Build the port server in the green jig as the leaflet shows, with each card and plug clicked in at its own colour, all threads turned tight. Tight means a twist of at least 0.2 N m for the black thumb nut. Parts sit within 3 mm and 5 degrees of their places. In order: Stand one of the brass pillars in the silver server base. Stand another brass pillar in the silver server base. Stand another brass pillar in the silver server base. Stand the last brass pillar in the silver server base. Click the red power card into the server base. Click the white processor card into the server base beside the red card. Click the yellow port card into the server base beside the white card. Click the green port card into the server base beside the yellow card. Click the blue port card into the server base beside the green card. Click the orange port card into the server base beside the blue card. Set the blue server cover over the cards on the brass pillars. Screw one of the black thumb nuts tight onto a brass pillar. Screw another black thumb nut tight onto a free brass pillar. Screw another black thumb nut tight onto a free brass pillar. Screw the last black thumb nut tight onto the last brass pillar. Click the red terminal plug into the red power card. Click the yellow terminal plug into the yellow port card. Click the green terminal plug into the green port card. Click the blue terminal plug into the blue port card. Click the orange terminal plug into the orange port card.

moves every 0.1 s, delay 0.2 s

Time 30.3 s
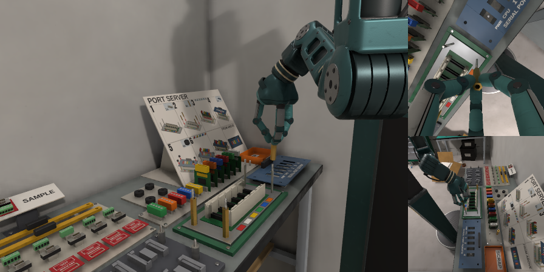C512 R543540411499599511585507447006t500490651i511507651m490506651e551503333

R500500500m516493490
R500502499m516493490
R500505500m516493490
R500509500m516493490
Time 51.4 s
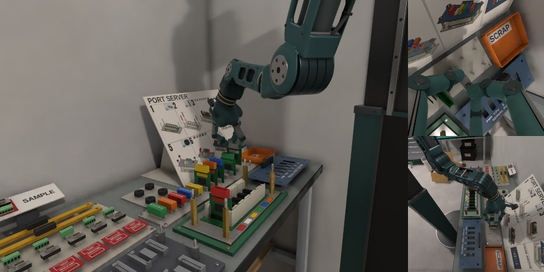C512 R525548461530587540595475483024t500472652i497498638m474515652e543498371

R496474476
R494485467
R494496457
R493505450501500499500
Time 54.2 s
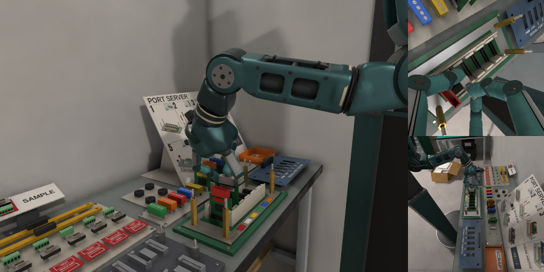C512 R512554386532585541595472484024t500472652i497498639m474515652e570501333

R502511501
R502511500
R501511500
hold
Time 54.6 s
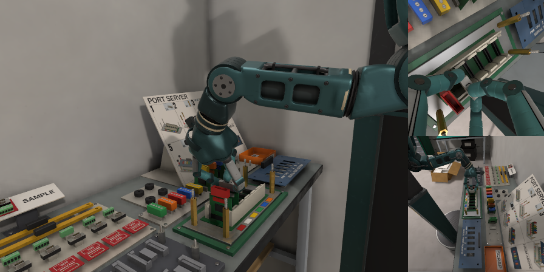C512 R512556387531586541595473484024t500472652i497498639m475515652e571501333

hold
R501503500
R502498500t500520492m526485487
R501497500t500507498m509495497
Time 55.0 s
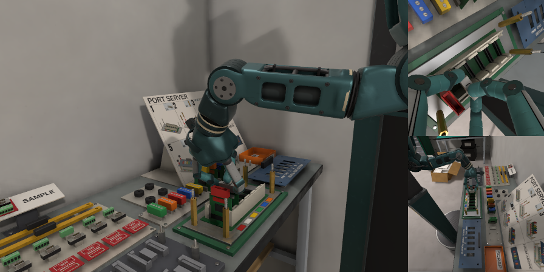C512 R512556386531586541595473484024t500472652i497498639m475515652e571501333

R501497500t500500499m499500500
R501497500t500499499i501501500
R501497500t500499499i502501500m500500499
R500496500t500500499i503502501m499501500
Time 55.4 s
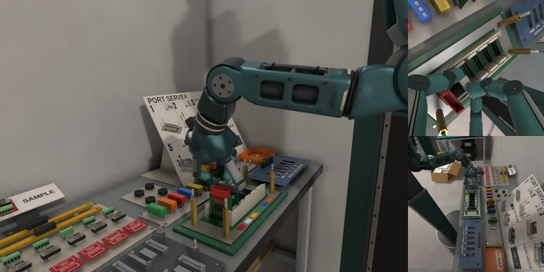C512 R512556387532585541595472484027t500469652i497498639m472516653e571501333

R500494500t500496500i509505505m496503500
R500489500t500491500i523513510m493504500
R499484502t500496501i522513510m498501500
R496486511t500497501i521512508m498501500
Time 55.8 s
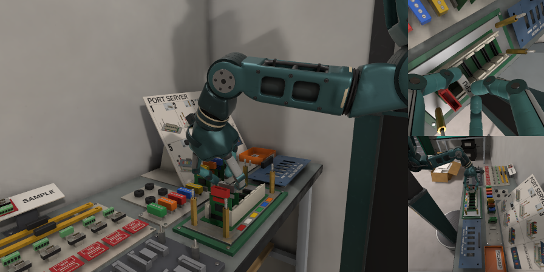C512 R512552387532585541595472484037t500464652i507504644m469518652e571501333

R493493521500501501500t500501500i513508504m501500500
R488499532t500502500i509505502
R484503541i505503501
R482504546500500501500t500501500
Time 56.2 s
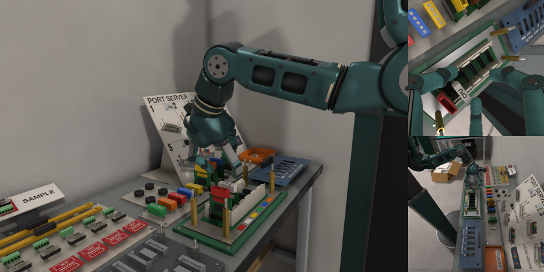C512 R509549395532586540595473483055t500463652i528516651m468519652e564503334

R483504546
R484503544500500501500
R485503540500500501500
R488502530
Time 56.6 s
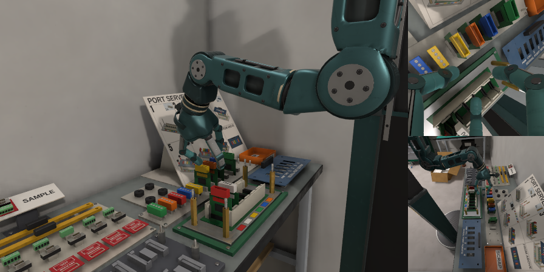C512 R502551415531586540595474483056t500464652i531518652m468518652e549504344

R492502520500500501500
R496501510
hold
hold
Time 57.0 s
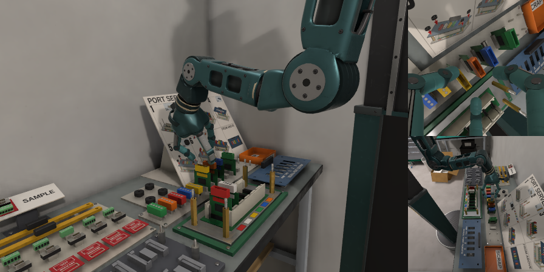C512 R499552425530587540595475483056t500464652i531518652m468518652e543503351

hold
R501507500
R502514501
R501515501
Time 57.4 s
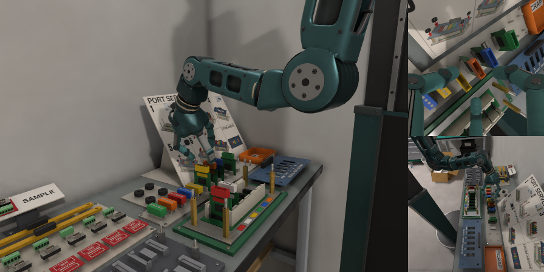C512 R499553425530587540595475483056t500464652i531518652m468518652e543503351

R500513500t500502500i498499500m502499500
R500508500t500508500i494496500m507496500
Rt500512500i490495500m510494500
R500501500t500512500i490494500m510494500
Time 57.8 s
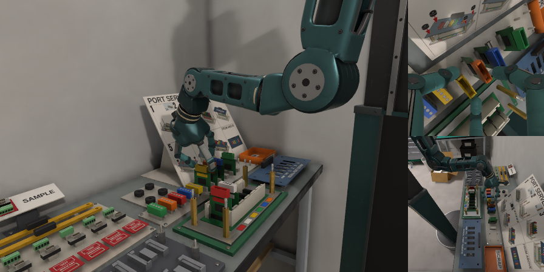C512 R499558425530587540595475483050t500467652i529517652m470517652e543503351

Rt500499500i490494501m499500500
Rt500510496i491495496m514492494
Rt500521490i482490488m526485486
Rt500529486i476486481m535480479
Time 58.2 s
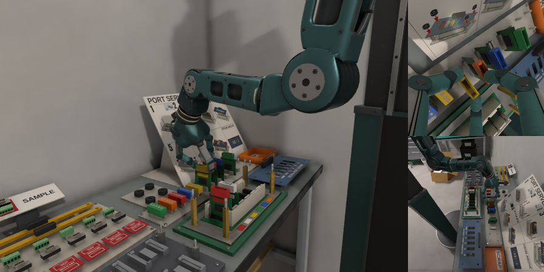C512 R499558425530587540595475483036t500471653i517510652m473516653e543503351

Ri483490486
R500494500t500527487i493496496
R501485500i502501504m533481480
R502475498
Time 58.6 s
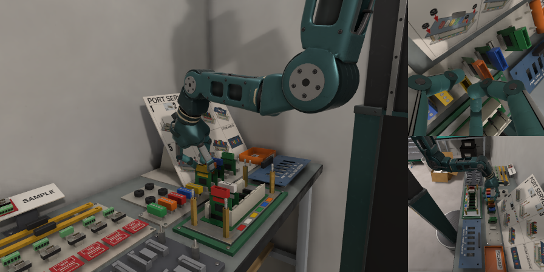C512 R499558425530587540595475483025t500472652i495497635m474515652e543503351

R503468494501500500500i502501502
R506467487i500500499
R512474479501501499500
R517484471501501498500
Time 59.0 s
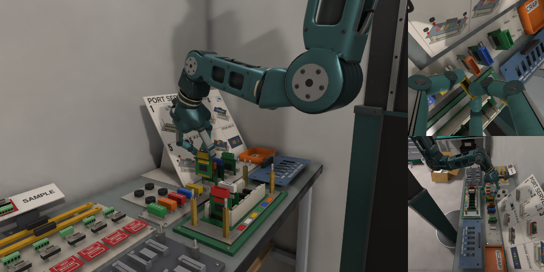C512 R501545423530586541595475483023t500473652i498499639m474515652e545503349

R522496462501500498500
R525505456
R526509453501500499500
R523509459
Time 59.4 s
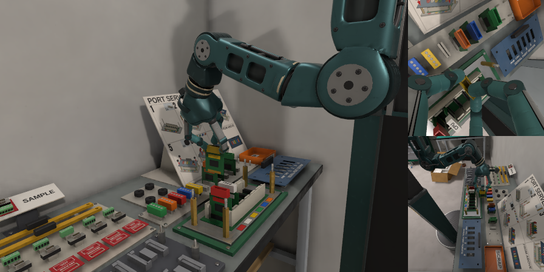C512 R509542407531585542595474482023t500473652i498499638m474515652e557504337

R518508470
R510505482500500499500
R504502493
hold
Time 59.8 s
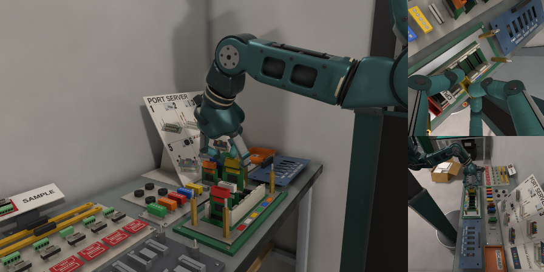C512 R517545392532584543595473482023t500473652i498499638m474515652e571501330

hold
hold
R498504501499500499500
R496509501498499498500
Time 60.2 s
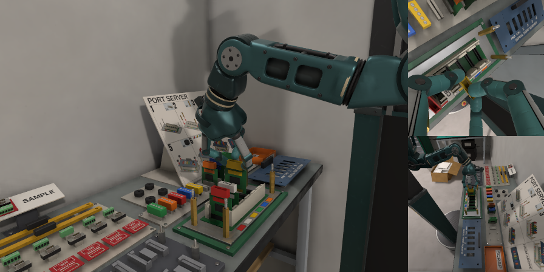C512 R517545392532584543595473482023t500473652i498499638m474515652e571501330

R497512501
R499513501
R500514500
R500514499
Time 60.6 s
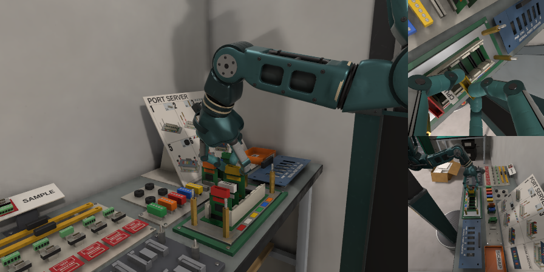C512 R516550393534584542594471483023t500473652i498499638m474515652e569501331

R501513499
R501513500
R501512501
R501511501
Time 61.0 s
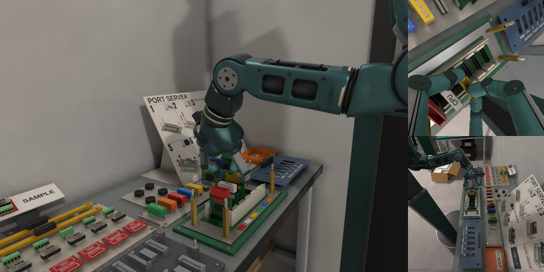C512 R516554393533584542594471483023t500473652i498499638m474515652e569501331

R501510500
R501510500
R501509500
hold
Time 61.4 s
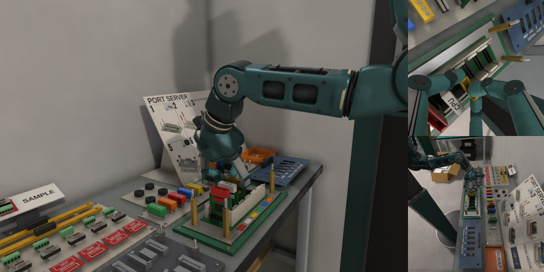C512 R516556393533585542594471483023t500473652i498499638m474515652e569501331

hold
R501502500
R501498500t500520491m526485487
R501497500t500507498m510494497
R501497500t500499500m500500501
